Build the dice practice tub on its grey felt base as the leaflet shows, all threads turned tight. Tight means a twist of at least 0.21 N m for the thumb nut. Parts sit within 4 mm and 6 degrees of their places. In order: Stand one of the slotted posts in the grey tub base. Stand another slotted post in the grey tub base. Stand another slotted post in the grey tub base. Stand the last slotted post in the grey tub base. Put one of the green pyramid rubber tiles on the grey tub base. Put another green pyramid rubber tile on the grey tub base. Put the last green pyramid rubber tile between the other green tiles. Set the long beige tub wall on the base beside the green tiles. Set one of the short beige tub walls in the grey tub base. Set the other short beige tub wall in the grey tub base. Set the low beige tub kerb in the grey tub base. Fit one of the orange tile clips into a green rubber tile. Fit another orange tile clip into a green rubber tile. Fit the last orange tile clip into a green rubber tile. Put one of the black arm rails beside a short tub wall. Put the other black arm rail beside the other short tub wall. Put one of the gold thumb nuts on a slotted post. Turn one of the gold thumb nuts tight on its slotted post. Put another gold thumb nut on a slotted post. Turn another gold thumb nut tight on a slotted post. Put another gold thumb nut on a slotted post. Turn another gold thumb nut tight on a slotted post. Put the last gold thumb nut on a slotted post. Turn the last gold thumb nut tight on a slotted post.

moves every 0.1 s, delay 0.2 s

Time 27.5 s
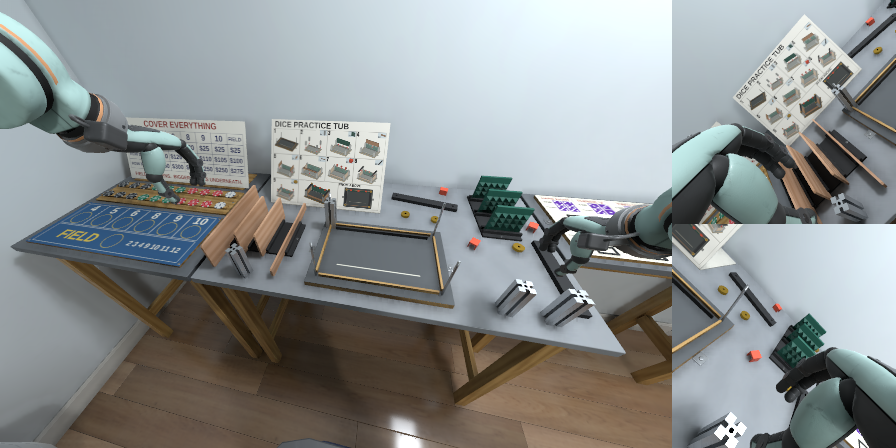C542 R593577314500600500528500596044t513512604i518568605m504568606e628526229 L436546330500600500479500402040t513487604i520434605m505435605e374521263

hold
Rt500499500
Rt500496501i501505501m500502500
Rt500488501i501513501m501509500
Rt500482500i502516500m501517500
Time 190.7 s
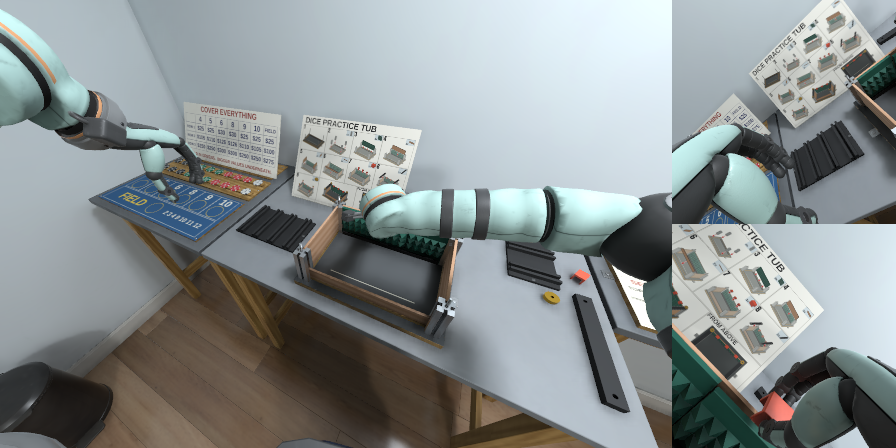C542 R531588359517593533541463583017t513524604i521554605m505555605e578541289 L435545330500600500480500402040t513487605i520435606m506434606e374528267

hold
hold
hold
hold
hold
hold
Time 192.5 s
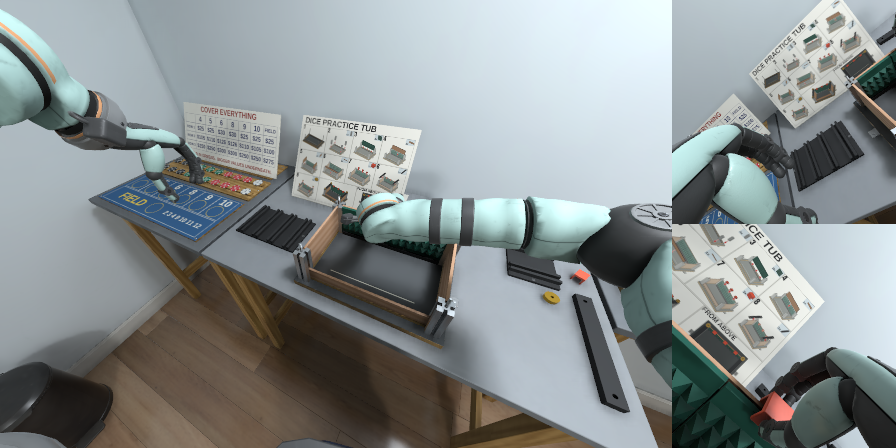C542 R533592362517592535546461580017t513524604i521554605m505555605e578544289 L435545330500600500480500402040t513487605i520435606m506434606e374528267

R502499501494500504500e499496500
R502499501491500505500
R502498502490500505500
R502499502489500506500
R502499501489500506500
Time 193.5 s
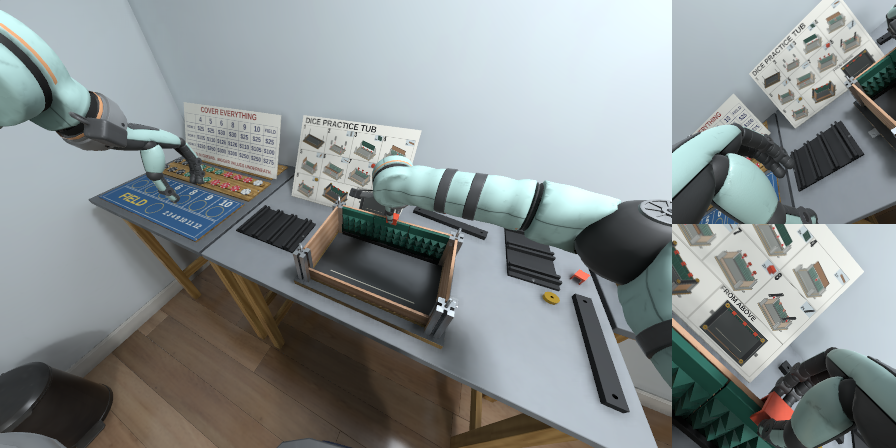C542 R534593364502600506549494587017t513524604i520554605m505554605e577542289 L435546330500600500480500402040t513487605i520435606m506434606e374528267

R501503499499500501500
R501504499t501516495
R501505498500500500500
R501503498
hold
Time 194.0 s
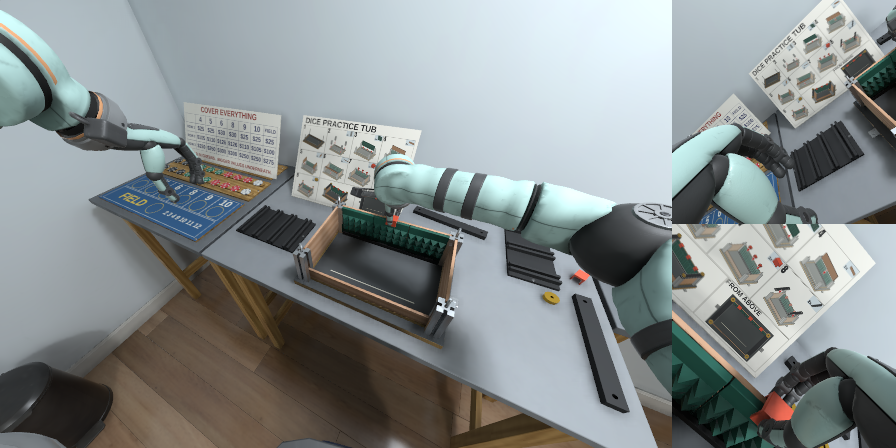C542 R534595364500600502549498587017t513524604i520554605m505554605e576544290 L435546330500600500480500402040t513487605i520435606m506434606e374528267

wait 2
Rt500508498i499495499m500496499
Rt501500500i500499500m500499500
Rt500499500i500501500m500501500
Rt500499500i500502500m500502500
Rt500499500i500503500m500503500
Rt500498500i500503500m500503500
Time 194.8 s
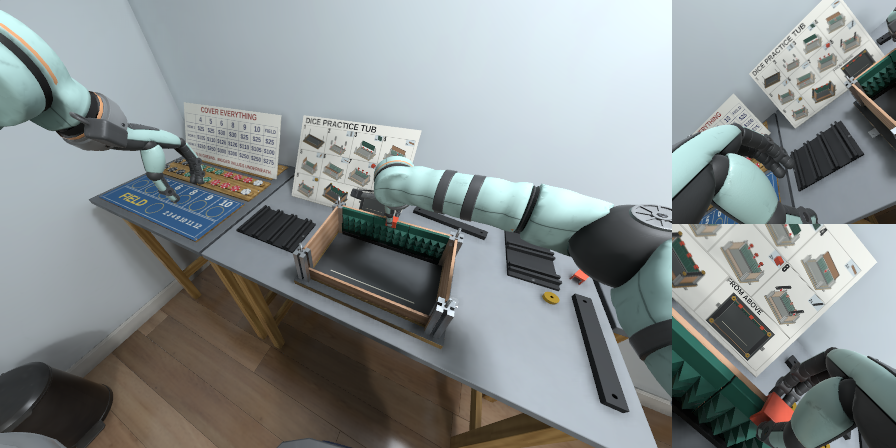C542 R534596364500600502549498587020t513522605i520555606m506555605e576544290 L435546330500600500480500402040t513487605i520435606m506434606e374528267

Rt500495500i500506500m500505500
Rt500496500i500504500
Ri500503500
hold
R501495499
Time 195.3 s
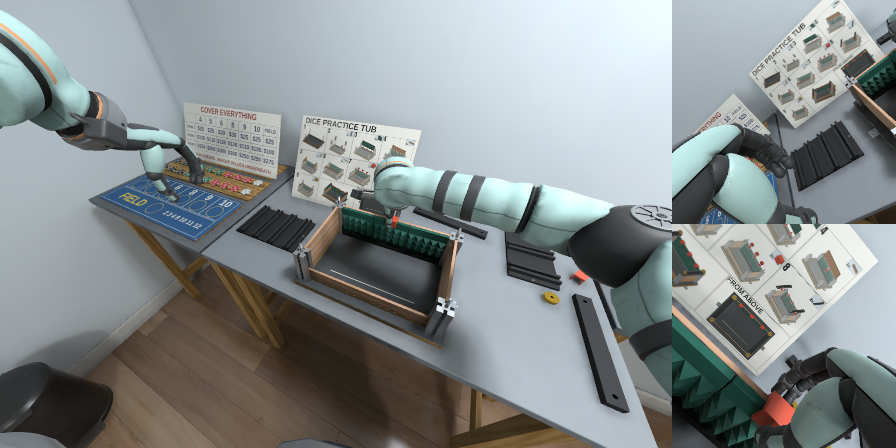C542 R534596364500600502549498587030t513518604i520560606m506560605e576544290 L435546330500600500480500402040t513487605i520435606m506434606e374528267

R501490499
R501483499
R501476498
R500471498t500497500i500503500m500503500
R500470499
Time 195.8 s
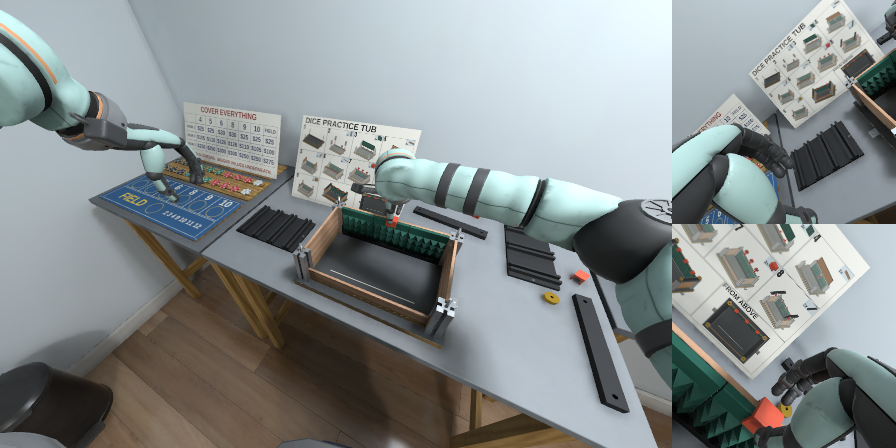C542 R534591364500600502549498587031t513518604i520561606m506561605e576542289 L435546330500600500480500402040t513487605i520435606m506434606e374528267

R501474499m500502500
R501481499t500499500
R501487499
hold
hold
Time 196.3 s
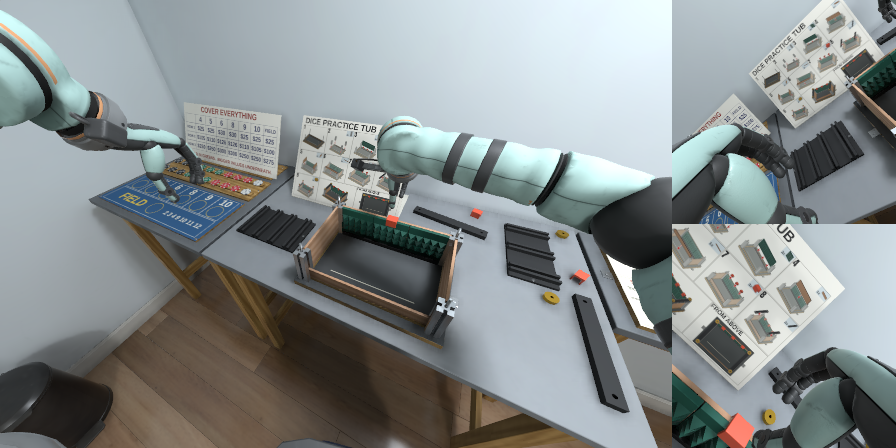C542 R534579364500600502549498587036t513515604i520564606m506564605e576535289 L435546330500600500480500402040t513487605i520435606m506434606e374528267

hold
B504499500
B514495499
B528491499
B540487499
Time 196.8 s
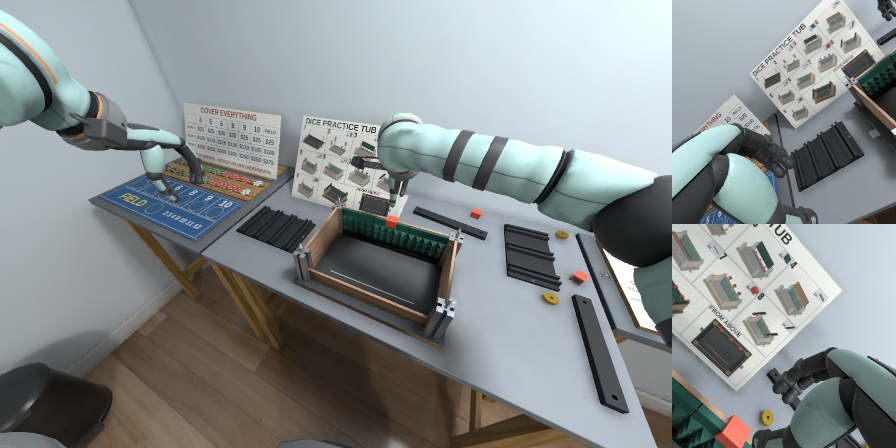C542 R534578364500600503549498587036t513515604i520564606m506564605e576535289 L435545331500600500480500402040t513487605i520435606m506434606e374528267

B547485498
B547485498
B541487499
B530491499
B516495499
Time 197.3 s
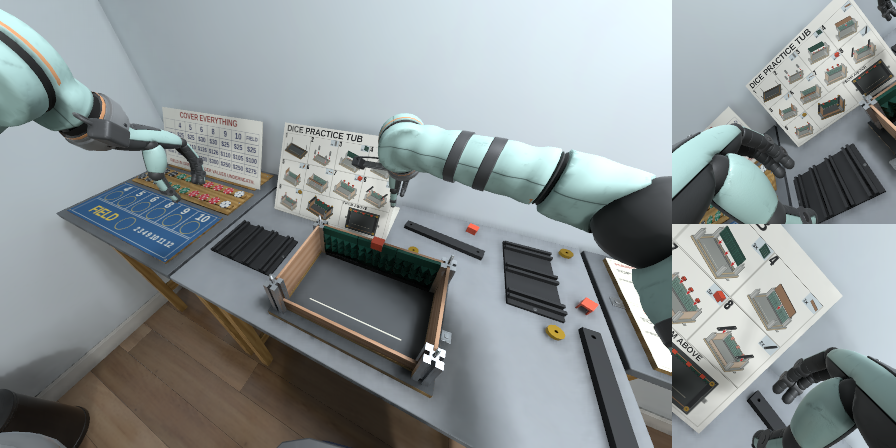C542 R534579363500600501549499587036t513515604i520564606m506564605e575535287 L435546330500600499479499402040t513487605i520435606m506434606e372528265

hold
hold
hold
hold
R503502503
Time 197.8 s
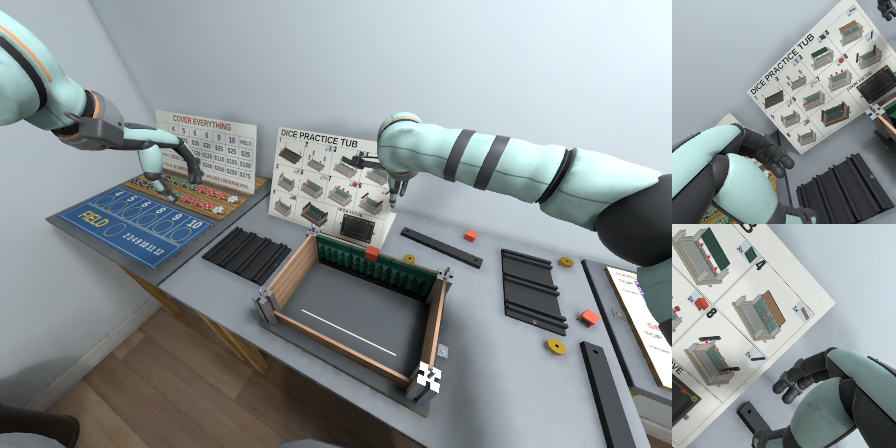C542 R534577363500600503549498587036t513515604i520564606m506564605e577535290 L435545330500600500480500402040t513487605i520435606m506434606e374527267

hold
hold
hold
hold
R502499499
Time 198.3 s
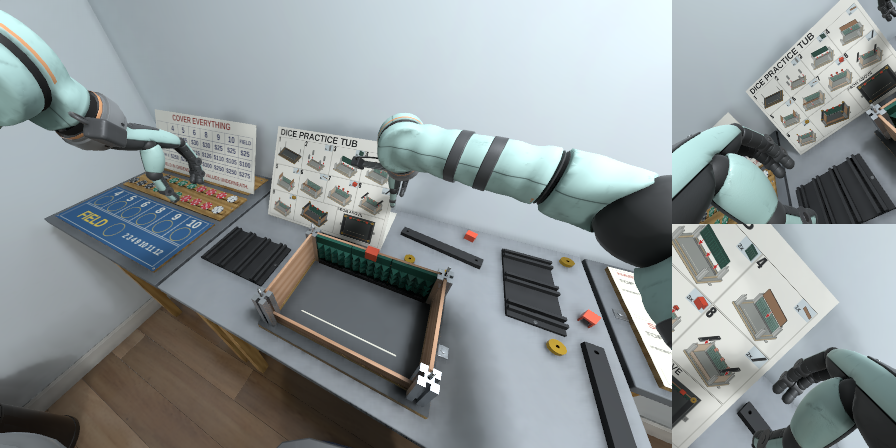C542 R534578364500600502549498587036t513515604i520564606m506564605e576535289 L435545330500600500480500402040t513487605i520435606m506434606e373528267

R507502500
R513504501500501500500
R520507501500503500500
R527510501500504500500
R535513502500504500500
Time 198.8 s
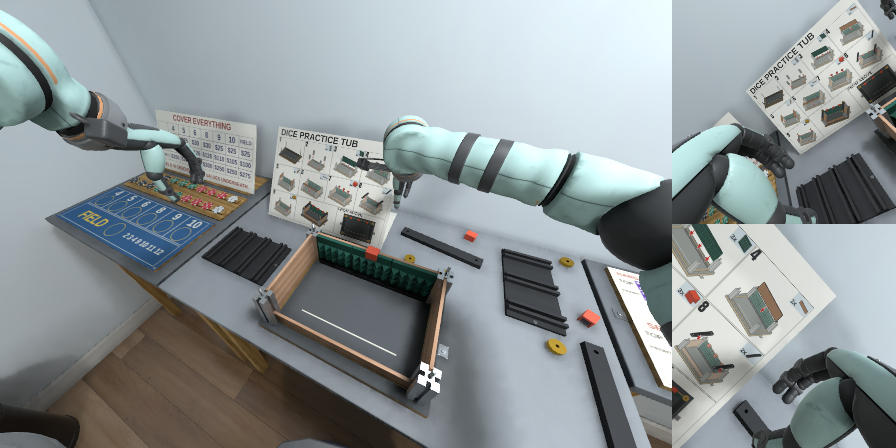C542 R538580364500600502550498586036t513515604i520564606m506564605e578536288 L435546330500600500480500402040t513487605i520435606m506434606e374528267

R541517504500505500500
R545519505500506500500
R547519505499506500500
R546518504500505500500
R543518504500505500500
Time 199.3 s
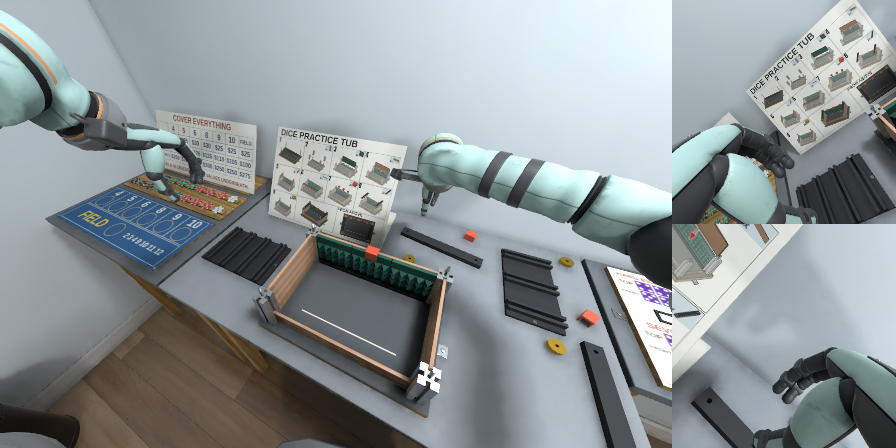C542 R561590367500600501559499580036t513515604i520564606m506564605e589543285 L435546330500600500480500402040t513487605i520435606m506434606e373528267

R537515503500505500500
R531512502500504500500
R527510502500503500500
R523509502500503500500
R522509502500503500500
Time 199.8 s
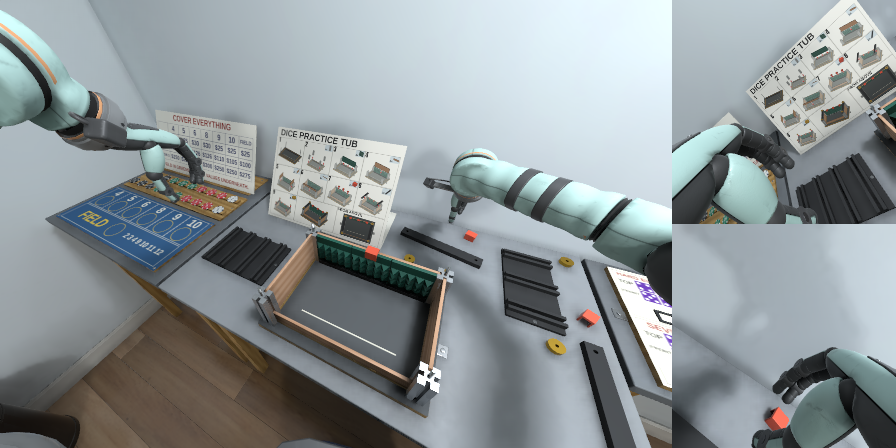C542 R579598369500600500565500576036t513515604i520564606m506564605e594547282 L435545330500600500480500402040t513487605i520435606m506434606e373528267

R522509501500502500500
R521510501501502500500
R521511501501503500500
R521512501500503499500
R518513501500502499500
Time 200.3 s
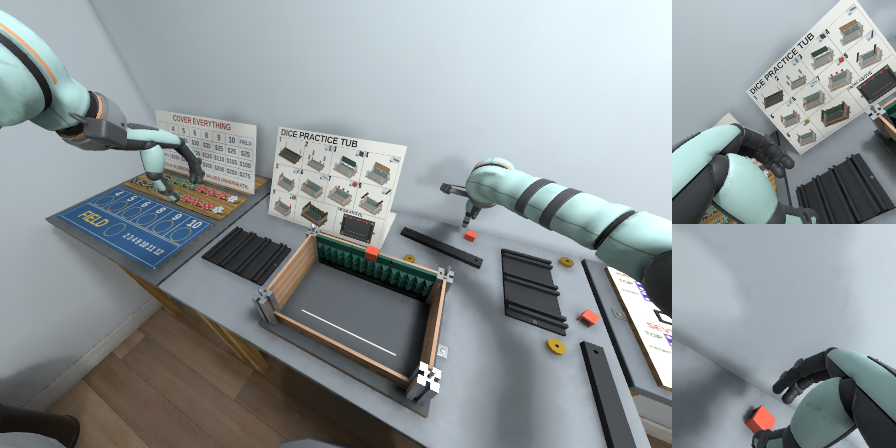C542 R593605371500600500569500572036t513515604i520564606m506564605e596552281 L435545330500600500480500402040t513487605i520435606m506434606e373528267

R512512501500502500500e493505503
R507510499
R503505498
hold
hold
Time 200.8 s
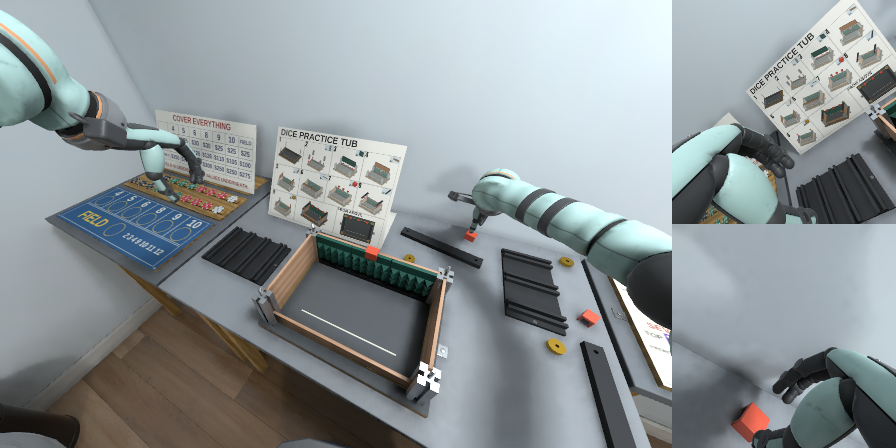C542 R599612372500600500571500570036t513515604i520564606m506564605e594554282 L435545330500600500480500402040t513487605i520435606m506434606e373528267

hold
R500503499
R500508499
R501512499
R501514499t500502500i500497500m500498500
R500513499t500505500
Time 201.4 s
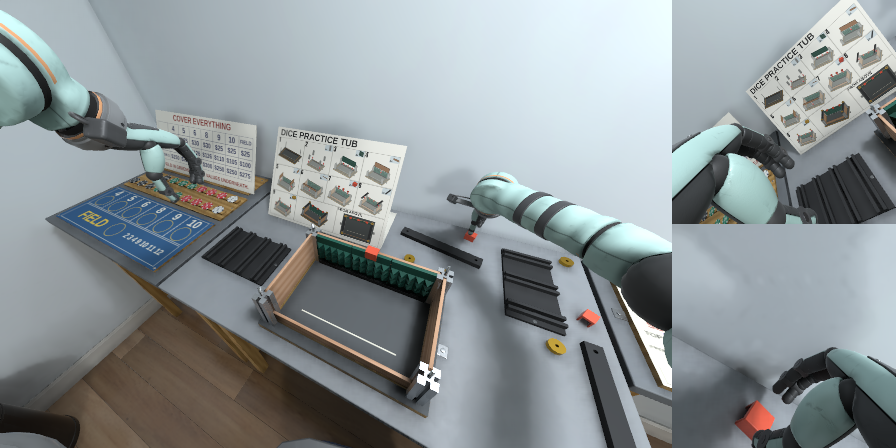C542 R599614372500600500571500570036t513515604i520564606m506564605e594556282 L435545330500600500480500402040t513487605i520435606m506434606e373528267

R500510499t500502500
R501505498t500505499i500497499m500498499
Rt500499500i500500499m500499500
Rt500499500
Rt500501501i500498501m500498501
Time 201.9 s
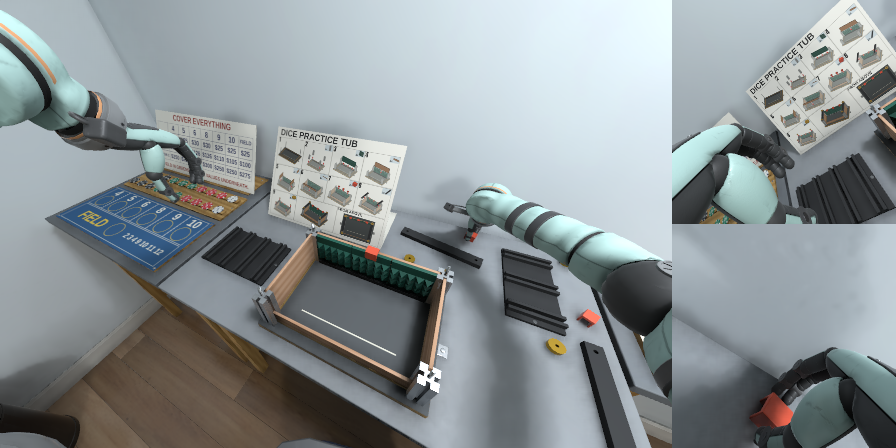C542 R599621372500600500571500570030t513518604i520561605m506562605e591560282 L435545330500600500480500402040t513487605i520435606m506434606e373528267

Rt500504500m500496500
Ri500496500m500495500
Rt500505500i500494500m500495500
Rt500504500i500494500m500495500
Rt500504500i500495500m500495500
Rt500502499i500498499m500499499
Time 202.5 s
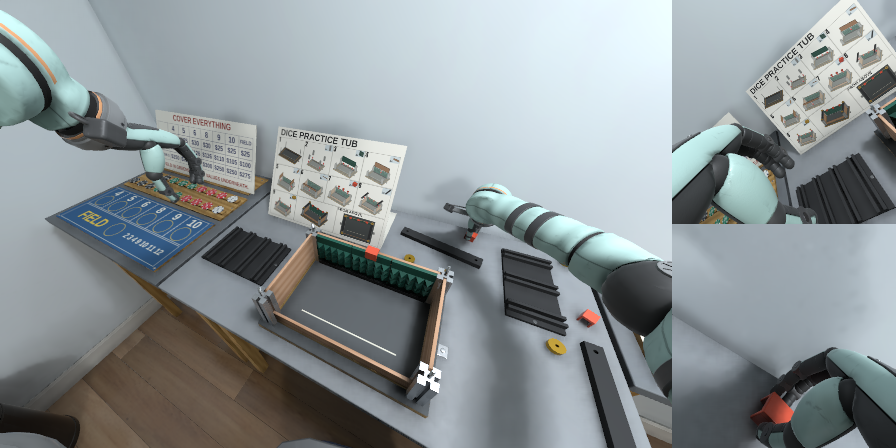C542 R599621372500600500571500570022t513522604i520557605m506556605e591560282 L435545330500600500480500402040t513487605i520435606m506434606e373528267

Rt501509497i499496498m500497498
Rt501516495i499494498m499495497
Rt501517495i499493498m499493498
Ri499492498m499493498
hold
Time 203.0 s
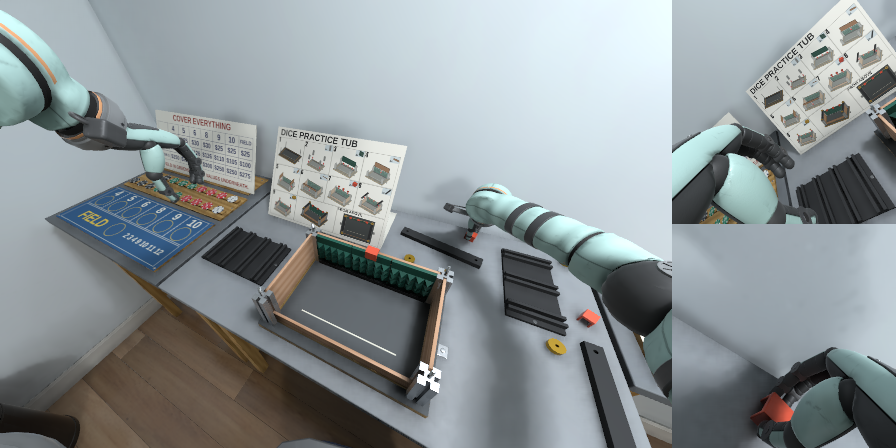C542 R599621372500600500571500570018t513524604i520554605m506554605e591560282 L435545330500600500480500402040t513487605i520435606m506434606e373528267

Rm500492497
hold
hold
R498493498
R495487497501499500500
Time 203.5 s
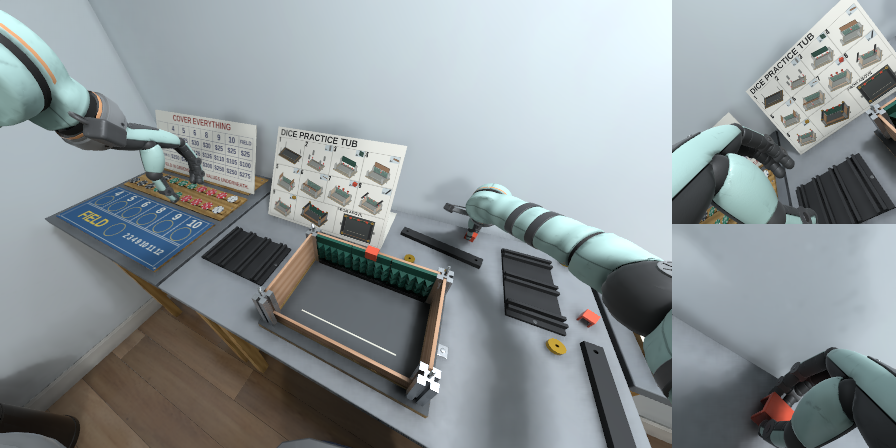C542 R599621372500600500571500570017t512524604i520554605m505554605e591560282 L435545330500600500480500402040t513487605i520435606m506434606e373528267

R490485495
R484485493500498500500
R480486492
R479487493500498500500
R478488493500498500500
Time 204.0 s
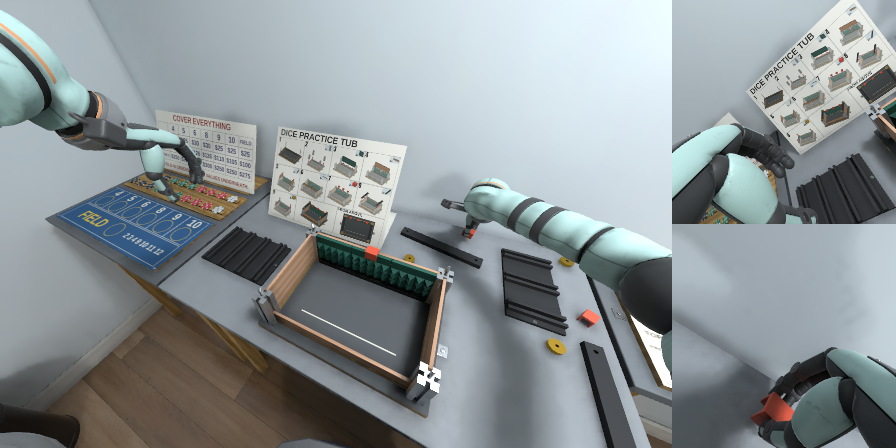C542 R593615370501600501570499572017t512524604i520554605m505554605e595556281 L435545330500600500480500402040t513487605i520435606m506434606e373528267

R478490493499498500500
R478490493499498501500
R478490493500498501500e496492503
R475489492500498500500
R471488491500497500500
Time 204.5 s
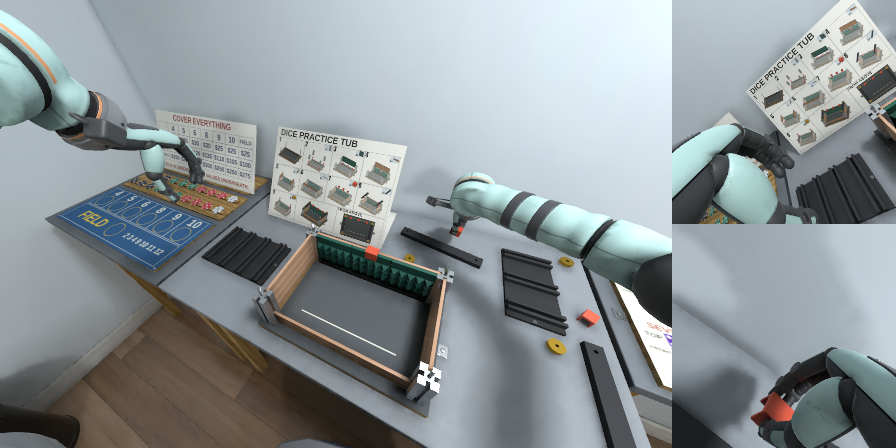C542 R580610367500600500567500574017t512524604i520554605m505554605e595552282 L435545330500600500480500402040t513487605i520435606m506434606e373528267

R464486490500496500500
R458484488500496500500
R454483487500496500500
R452482486499496501500t503515496
R452481486499495501500
